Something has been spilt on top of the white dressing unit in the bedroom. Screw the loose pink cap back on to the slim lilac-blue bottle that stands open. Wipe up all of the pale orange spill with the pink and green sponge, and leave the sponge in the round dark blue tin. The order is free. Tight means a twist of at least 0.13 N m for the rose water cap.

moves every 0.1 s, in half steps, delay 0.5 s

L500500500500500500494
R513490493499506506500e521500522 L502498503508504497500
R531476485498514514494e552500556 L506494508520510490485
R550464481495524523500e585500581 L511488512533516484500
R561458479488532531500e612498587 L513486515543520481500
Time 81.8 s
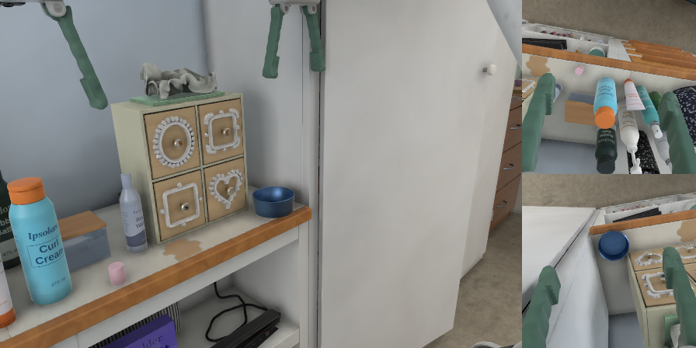C519 R515520452500600500426500433124e582405467 L432521367500600500426500433124e451419301

R562464480480534534496e627506584 L514490517548522481490
R557476484472534533500e632524585 L514494520550520481500
R552490490466532532496 L512496521552518483487
R545502495462530530500e629566580 L511496522553516484500
R540512498458528528496e626580570 L512500523553514484485
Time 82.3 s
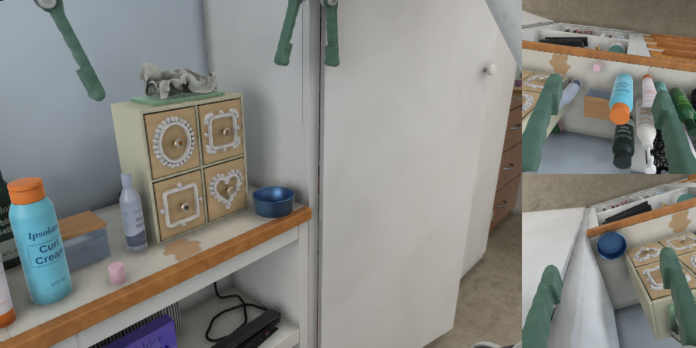C519 R525513449483599497417484446118e599405482 L434519370511597521420522443109e451429285

R534520500455526527500e625592561 L511502522554512486500
R530526503454524525496e623612552 L509504523554510486482
R525534504450520523500e624634542 L507508524554508483500
R521538505447518523497e619644525 L507510524556508482483
R516534506457516519500e592612508 L504508522547508486500e508536497
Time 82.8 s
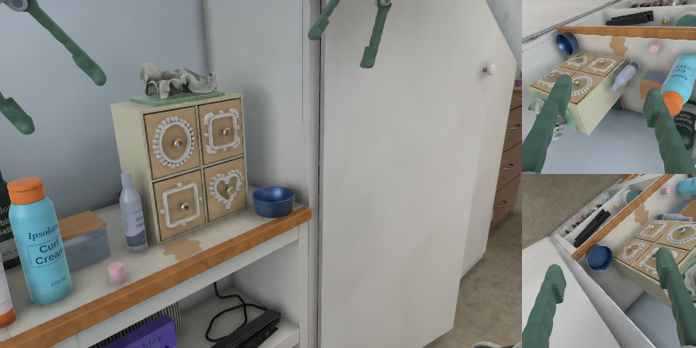C519 R538511446452585478416448483106e633418503 L438518375532573560420554476081e454460265

R511528505468512513500e556570499 L502506516532506489500e498510504
R504522502475506510500 L497504510524504493500e496516508
R503522500477506509500 L497508510523504491500e495536513
R504520502477506506496 L498506511523506491500e492546520
R506522501477506506500 L498506514520506493500e493548525
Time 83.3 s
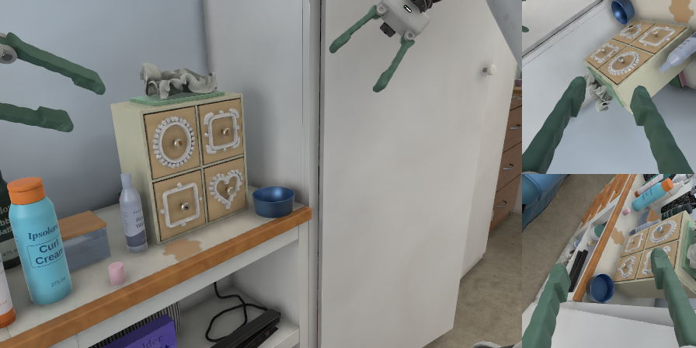C519 R545520447430558458430433525099e664450512 L440520382546532583428568514052e459480260

R503520500480506507500 L494504516514506495497e488542531
R501520502480504507500 L492504516512508496500
R501520502479504505500e500526500 L490504517512508496500
R501522502479506505500 L490504517512508496500
R502522499482504506500 L490502517510508497500
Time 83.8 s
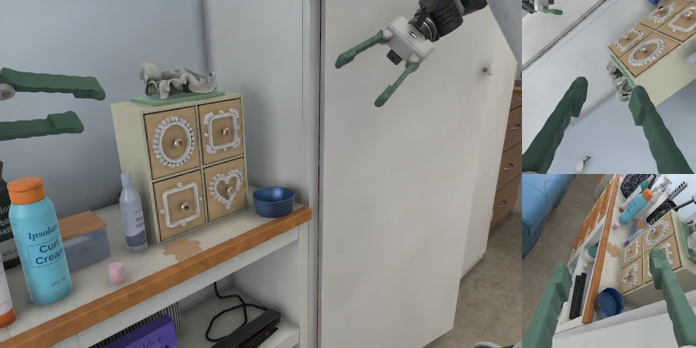C519 R546525447423542452437436544095e671462511 L439521384552511585434568532052e457488265

R502522499481504504496 L490504520507508500500
R499522498479504505500e485528503 L491506526503508505500
R497524500479506505500e479526505 L491508529500508507500
R498526497479506505500e480536502 L491508529499508508500
R498526497478504504500 L491508529499508508500
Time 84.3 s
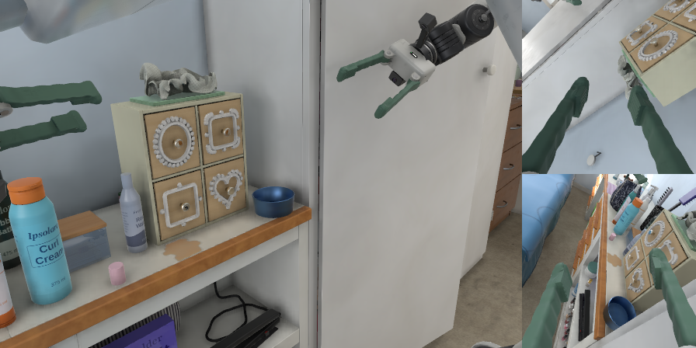C519 R546531448419529449443442558095e671470511 L437522389559499581439566544049e452495275

R498524497478504504500 L490508527500508510500
R494530492475506503500e473548500 L492512533496508515500
R491538484472508503500e462558498 L494518536489506523500e476470552
R489542481470510502500e461570494 L498522538484506526500e478468555
R486544480468512503500e463580487 L499524540484508529500e479464557
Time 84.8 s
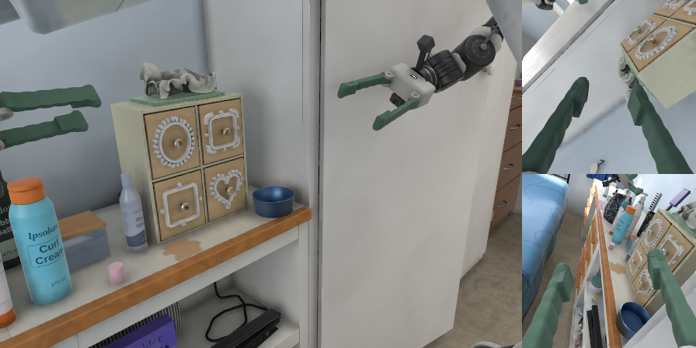C519 R546538447416515448447452570091e667478512 L434524396565501576440562550049e445492288

R478548466466516500500 L500528542481510538500e480458554
R470554448463520497500 L503532545475512547500
R457548433468524496500 L503534542473514551500
R448538427475524496500 L504536536472518554500
R434530429483520497500e432600440 L502538530474520556500e491444556
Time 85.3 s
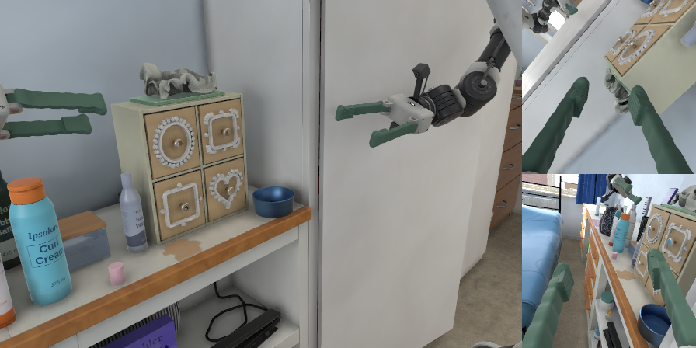C519 R543547443412500452454472584091e658495510 L433528406568521571432554550049e439484303

R422524436492514499500e422582443 L501536529474520556500
R411520441497510500500e419564445 L499534526474522553500
R407518446500506500500e418550448 L501532522474524553500
R406516452e419540449 L498532518473528551500
R405516453e421530451 L499532516473528549500e512458582
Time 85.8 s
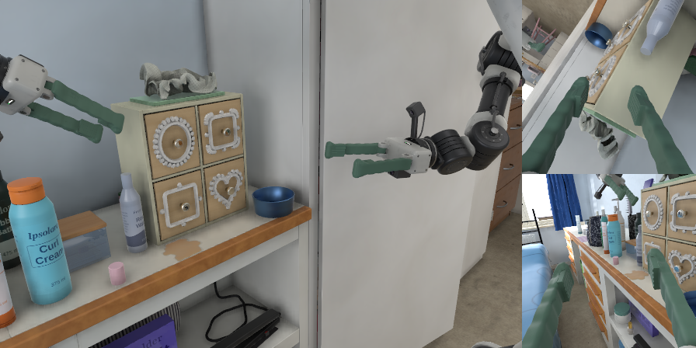C519 R531559427405491470470496595091e643524497 L434538416556565551419529551049e435471318

R403516454500502497500e421522451 L499526513476526542500e515454576
R401514455501500494500 L499522508480522534500e518462566
R401512455500500493500 L498512504488514521500
R401510458501498492500 L500504500
R414510463500496490500
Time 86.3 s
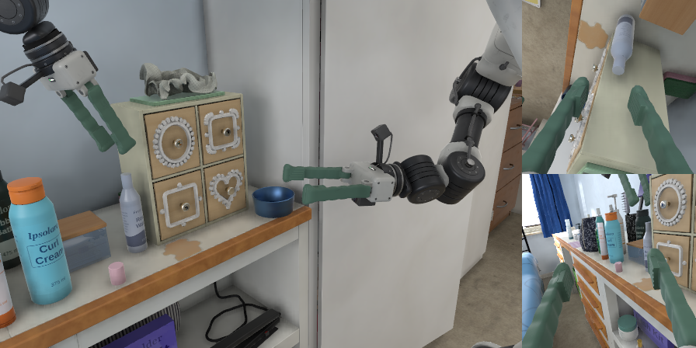C519 R506564412404489475475498597091e622538483 L433547422526594522425505566049e437459337

R431506473501496492500
R461506484501498494500
L501500502
R500500500
hold
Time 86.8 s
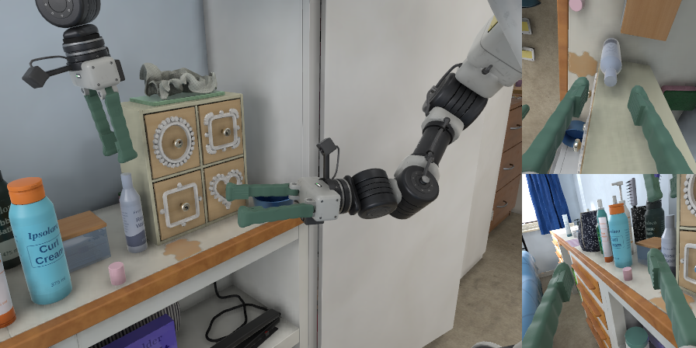C519 R480567401404494474474500597091e602540470 L433550423511599511432500574049e439454346

hold
L501508502
R500500500 L501518502
L502530503
L503538505
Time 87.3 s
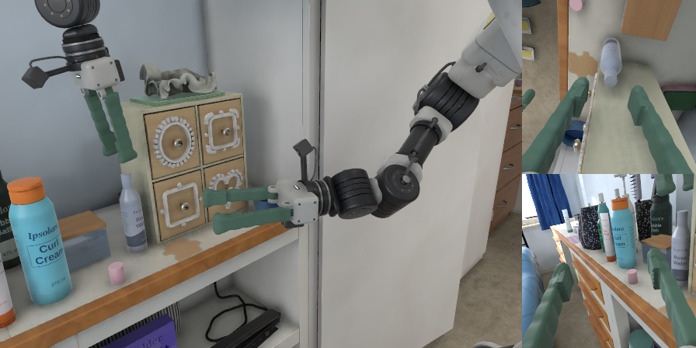C519 R475567399404496473473500596091e598540468 L433550423512599511432500574049e439454346

L503540505
L503540505
L503534505
L502530503
L501516502
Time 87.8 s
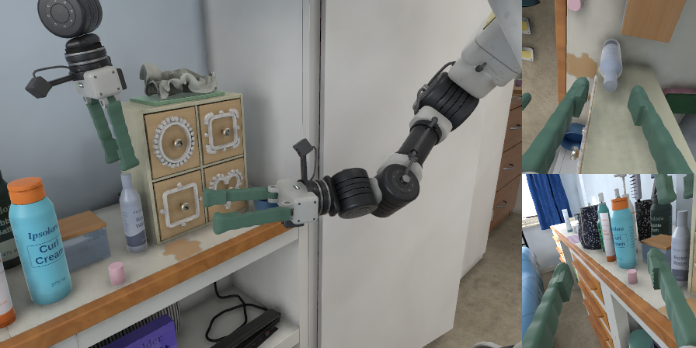C519 R475567399404496473473500596091e598540468 L434556424512599511432500574049e439458347

L500506500
L500500500
L500500500500500500463
hold
hold
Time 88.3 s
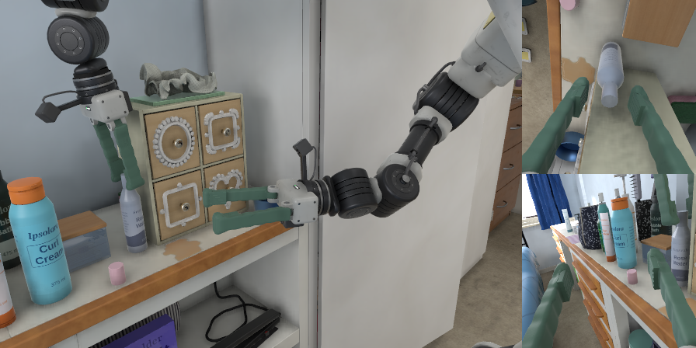C519 R475567399404496473473500596091e598540468 L434564425512599511432500573049e439463349

hold
hold
hold
hold
hold
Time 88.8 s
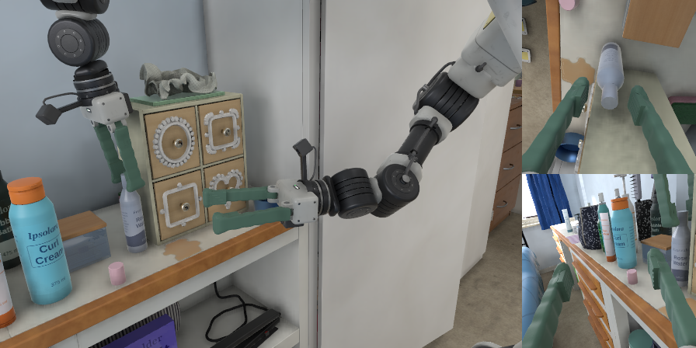C519 R475567399404496473473500596091e598540468 L434564425512599511432500573040e439463349

L500500500500500500493
L500500500500500500504
hold
hold
hold
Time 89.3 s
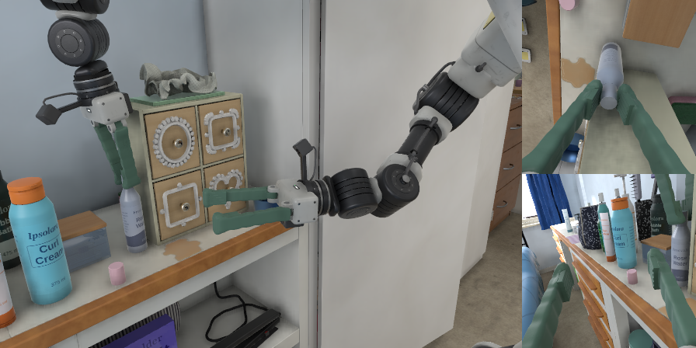C519 R475567399404496473473500596091e598540468 L434564425512599511432500573017e439463349

hold
hold
L500490497
L499478491
L498464480500504500500
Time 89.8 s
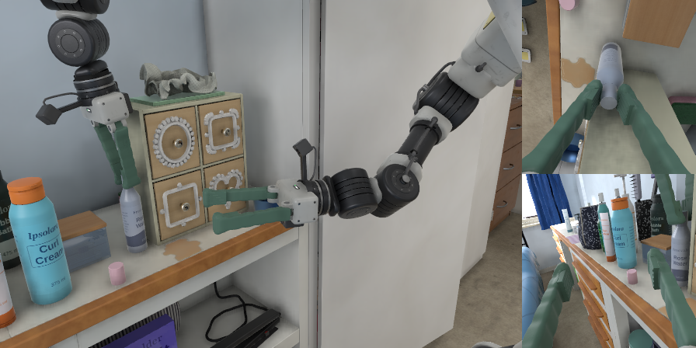C519 R475567399404496473473500596091e598540468 L434564425512599511432500573017e439463349

L499458464500508500500
L502458442500514500500e489468444
L507460421499516498500
L514462406499512498500
L521466402499504498500e497472404
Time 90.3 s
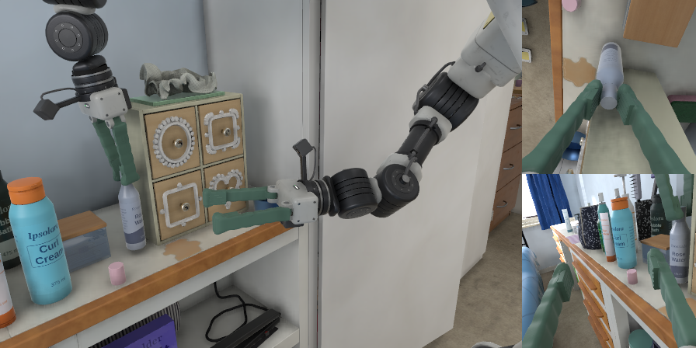C519 R475567399404496473473500596091e598540468 L434560422512599511433500574017e438460346

L533474402499488498500e501476398
L545480411499470498500e505490398
Re494496502 L551488431499454498500e507504414
L554500449498444497500e506510437
L551502475499438498500
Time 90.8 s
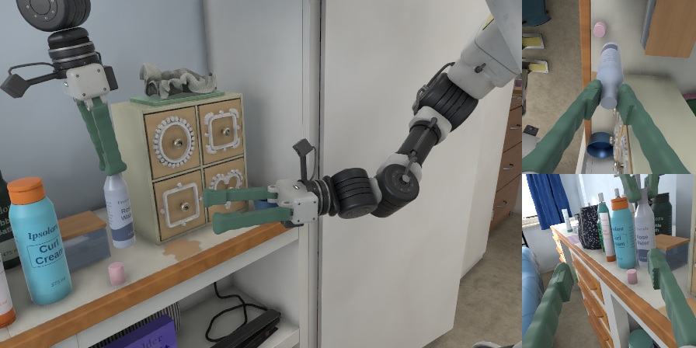C519 R475567399404496473473500596091e598540468 L437550402512599510441499580017e436453325

L553512492499436498500
L550512508500436500500
L546516519499436498500
L545520529500436497500e493500552
Re500498497 L544522537500436497500e493498569
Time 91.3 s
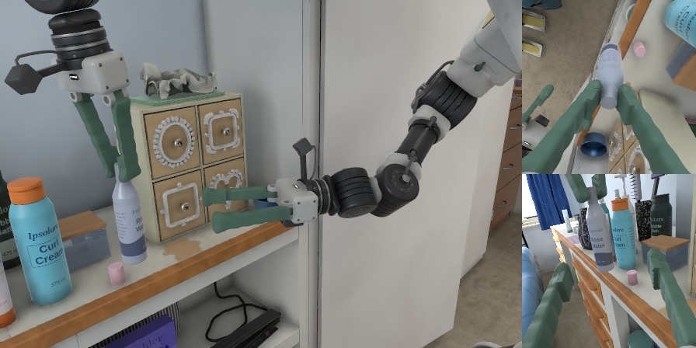C519 R475567398404496473473500596091e598539468 L450548385507599514412500548017e438453305

L545520542502440499500e494500581
Re501504502 L546520541500446500500e499502592
R500500500 L550512538500460500500e503496586
L555508529500476500500
L551500523
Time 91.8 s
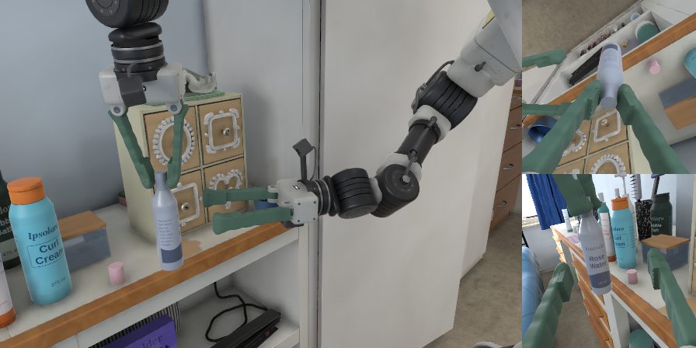C519 R475567399404496473473500596091e598539468 L462552391499599516400500491017e436454315

L541502512
L522500506
hold
L500498500
hold
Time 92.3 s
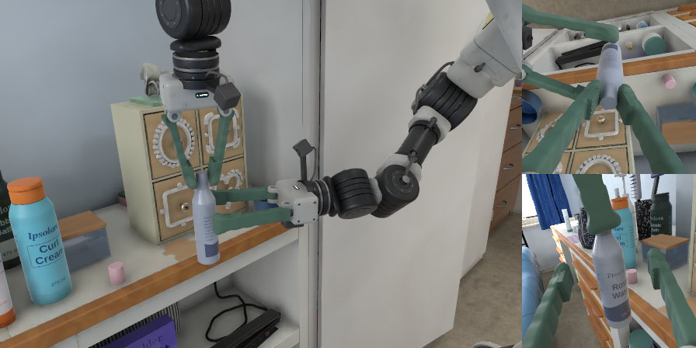C519 R475567399404496473473500596091e598539468 L476556400493599515408500461017e437454337

R500500500500500500460
R500500500500500500460 L500498500500498500500
R500500500500500500460
R500500500500500500460 L500500500
R500500500500500500460
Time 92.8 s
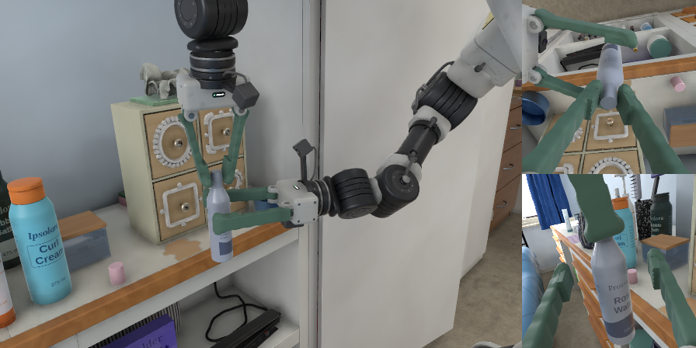C519 R475568399404496473473500596091e598539468 L479556400494599515408500461017e438454340

R500500500500500500460
hold
hold
hold
hold
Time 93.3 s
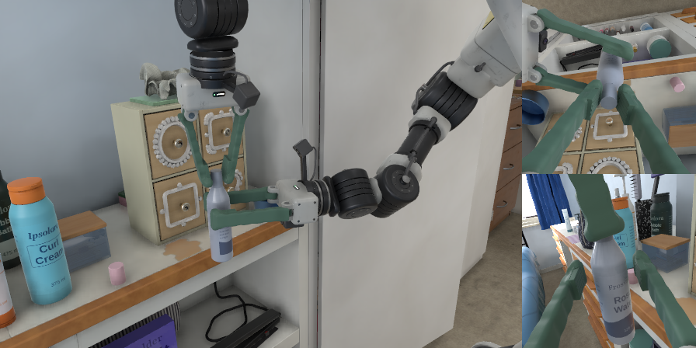C519 R475568399404496473473500596048e598539468 L479556400494599515408500460017e438454340

hold
hold
L500500500500500500517
hold
hold
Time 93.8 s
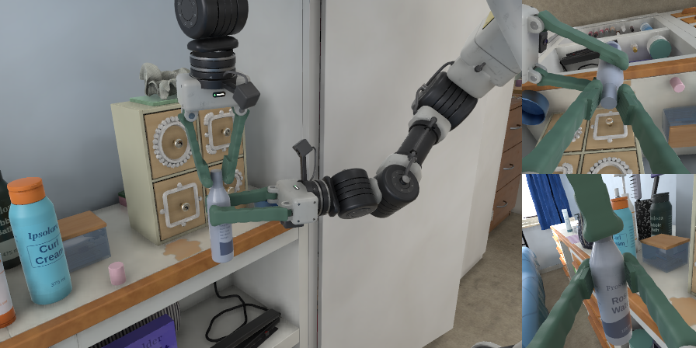C519 R475568399404496473473500596030e598539468 L479556400494599515408500460017e438454340

L500500500
hold
hold
L502492499500500500508e502484499
L502476496e505460497
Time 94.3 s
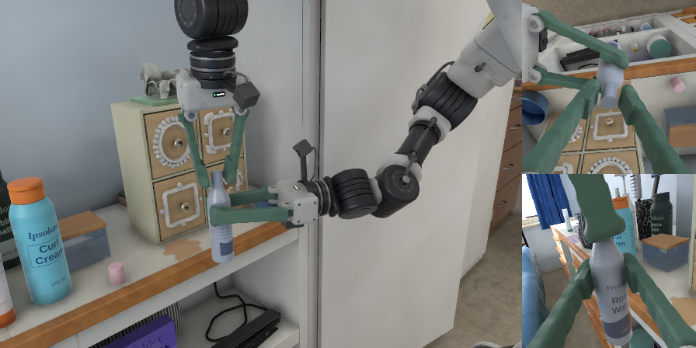C519 R475568398404496473473500596030e598539468 L479556400494599515408500460034e438454340

L498462497500500500508e506454491
L488456501498498497500e506462484
L469466508494496495500e502478482
L446486517490494493500e498492484
L428510520489494491503e498510494
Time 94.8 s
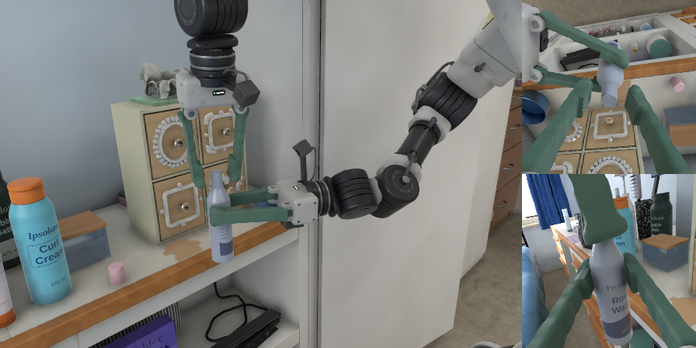C519 R475568399404496473473500596030e598539468 L479553400494599515408500460042e438450340

L419536514489498491500e496520498
L419552507490500493500e495528503
L423568496490504497500e493536507
R500498500 L427574488493508500500
L431578483494510502500
